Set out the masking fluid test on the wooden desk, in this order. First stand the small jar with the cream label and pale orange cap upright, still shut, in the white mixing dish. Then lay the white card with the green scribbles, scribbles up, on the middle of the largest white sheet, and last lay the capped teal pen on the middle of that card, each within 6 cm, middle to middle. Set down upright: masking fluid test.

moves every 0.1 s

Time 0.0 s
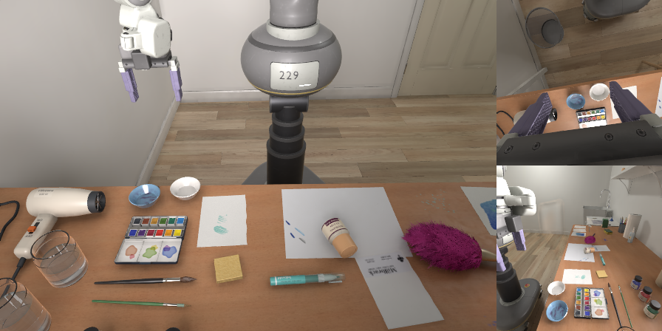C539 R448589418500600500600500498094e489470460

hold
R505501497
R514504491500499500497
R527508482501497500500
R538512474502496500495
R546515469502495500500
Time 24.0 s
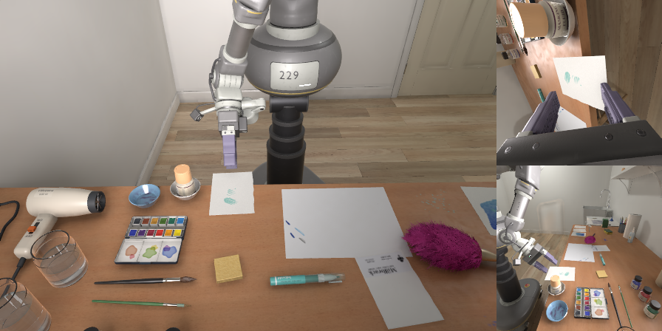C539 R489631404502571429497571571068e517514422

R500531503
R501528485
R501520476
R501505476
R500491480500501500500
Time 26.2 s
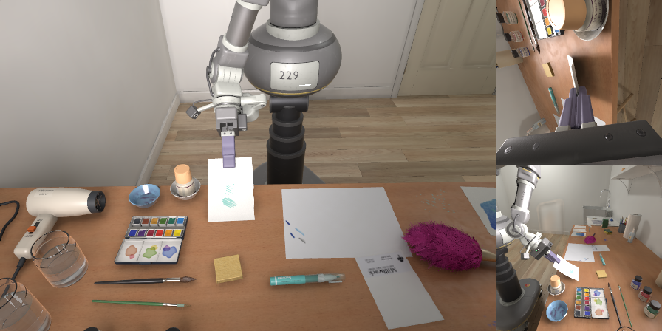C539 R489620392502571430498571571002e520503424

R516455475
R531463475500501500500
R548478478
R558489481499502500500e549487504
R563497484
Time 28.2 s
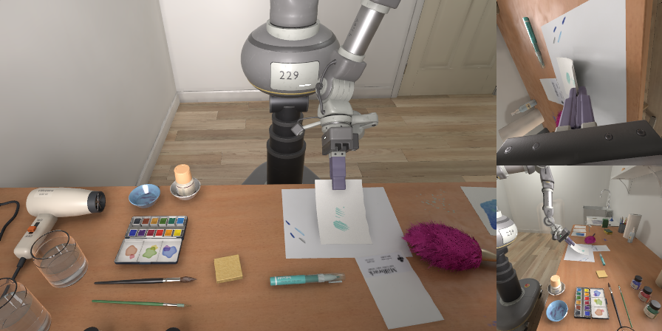C539 R551629379499571429501571571002e575506430

hold
hold
R499499500500500500514
hold
hold
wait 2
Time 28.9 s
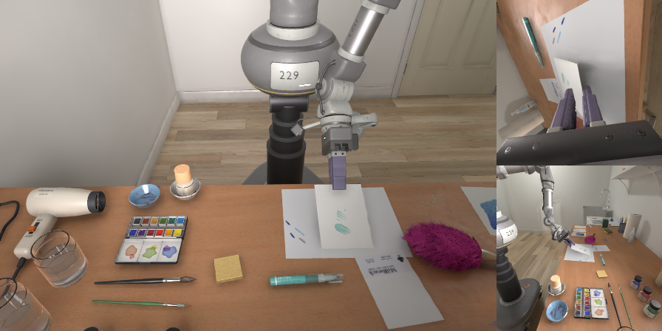C539 R550629379499571429501571571016e575506430

hold
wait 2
R500509504
R501517509
R501518520
R501510527500501499503
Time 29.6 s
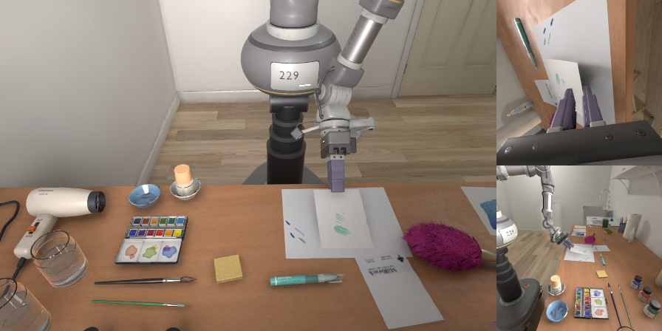C539 R551634383499571429501571571016e576511430

R500498527499504498500
R499490518498509495504
R499483508496514492500
R498479501495518490503
R496478493495519490500
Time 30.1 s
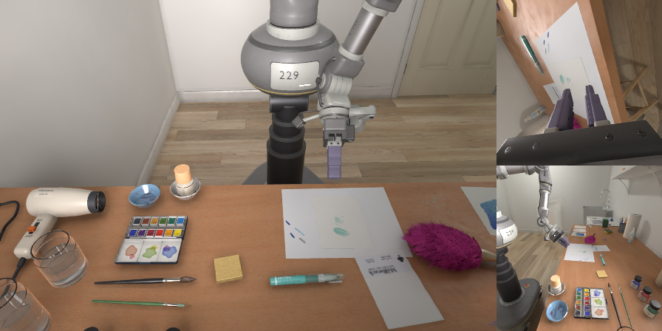C539 R550628388493568427520573566023e577507431

R495479487495520490500
R494485485495520490500
R494491486494520489505
R495496487494519489500
R494498485494519489500
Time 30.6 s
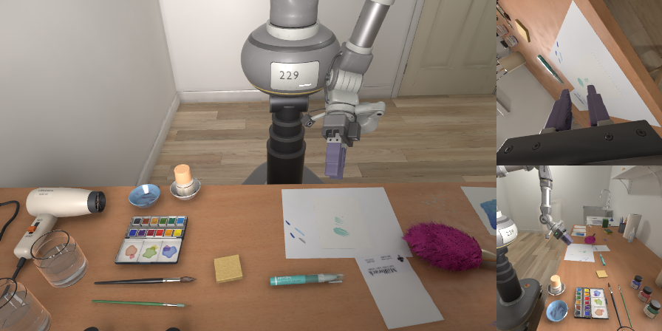C539 R548623382481564426549572549028e574502431

R493499482495520489500
R493499479495520489505
R492499478495520490500
R492499478495519490500
R492500478495519490500e490503495
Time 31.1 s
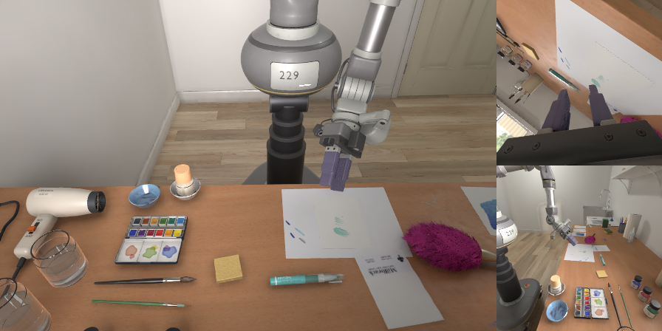C539 R545623373469563428572565526033e571503430

R492500478495519489505
R492500478494520489500
R493499478494520489500
R493499478494520489500
R493500478495519489505
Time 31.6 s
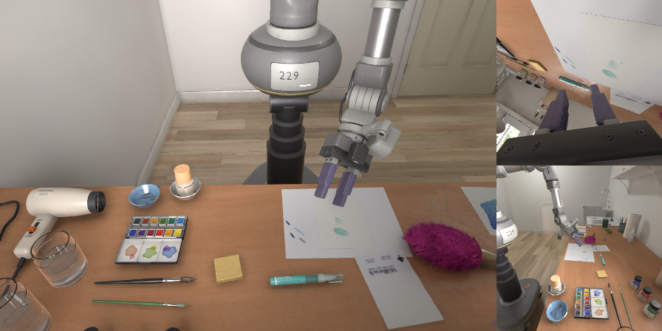C539 R541623363459563434585552497042e568505428

R492500479495519490500
R492500479495519490500
R492500479495519490500
R493500478495519489505
R493501478495520489500
